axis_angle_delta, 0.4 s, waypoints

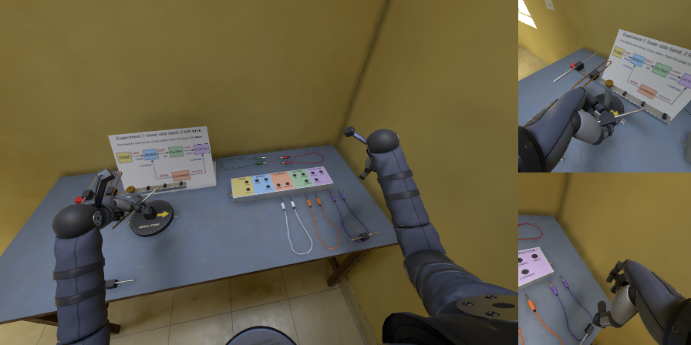R 517 -501 258, 0 0 -100, 42 -91 0, 25, tips 16 19 107, 16 74 107, 6 44 74, -10 41 66, -22 39 59. L 555 292 240, 39 -45 -81, -61 -78 14, 7, tips 15 -31 124, 15 -62 125, 7 -45 63, -10 -42 56, -22 -42 51. Base. Head -12 45. Camera 130 -17 754, 69 -14 -71, -21 -98 0

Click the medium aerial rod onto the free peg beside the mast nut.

right position: 0.0 0.0 0.1; gripper: 2.5; thumb: 0.0 0.0 -0.1; index: 0.1 0.0 0.0; middle: 0.0 0.0 0.0; ring: 0.0 0.0 0.0; little: 0.0 0.0 0.0
left position: 6.0 0.8 1.5; rotation: 0.14 -0.06 0.99 21.3; gripper: 0.0; thumb: 0.2 -2.1 -0.7; index: 0.3 2.1 -0.8; middle: 0.0 0.0 0.0; ring: 0.0 0.1 0.1; little: 0.0 0.0 0.0
base: 0.0 0.0 0.0
